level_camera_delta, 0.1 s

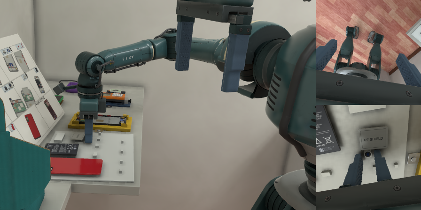R -166 399 882, 0 100 0, -16 0 99, 22. L 73 99 468, 0 100 0, -45 0 90, 110. Camera 421, 2 31 95, 100 -8 0

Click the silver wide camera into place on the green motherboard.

R500503500 L500500500
